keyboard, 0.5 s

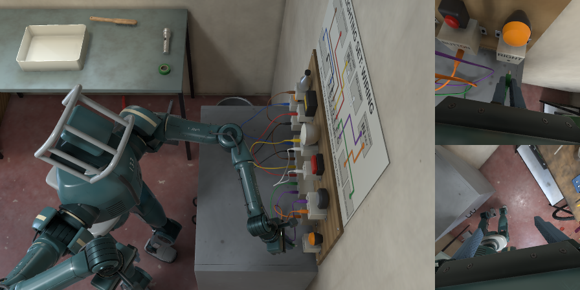R -254 1081 264, 0 100 0, -47 0 -88, 110. L 233 1407 461, 56 83 -2, -3 -1 -100, 11. Base. Camera 2421, -1 85 52, 100 1 0

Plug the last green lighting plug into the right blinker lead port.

L> d17 r2 w5 x11
